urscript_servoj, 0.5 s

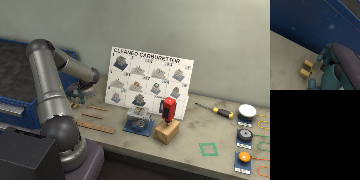R joints -38 76 -35 80 -78 -60 51, 558 251 26, 0 3 -100, 17 99 3, 29, tips 16 16 107, 16 78 108, 6 43 74, -10 40 66, -21 39 60. Torso joints 807. Base. Camera -445 -399 1097, 72 23 -65, 30 -95 0
servoj([-0.6621, 1.3236, -0.6186, 1.3967, -1.3699, -1.0466, 0.8841])
rq_move(177)
set_thumb([0.016, 0.016, 0.107])
set_index([0.016, 0.078, 0.108])
set_middle([0.006, 0.043, 0.074])
set_ring([-0.010, 0.040, 0.066])
set_little([-0.021, 0.039, 0.060])
set_torso([0.807])
set_base([0.000, 0.000, 0.0000])

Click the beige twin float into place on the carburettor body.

servoj([-0.6609, 1.3716, -0.5892, 1.3779, -1.3283, -1.0183, 0.8355])
set_base([0.000, 0.000, -0.0004])
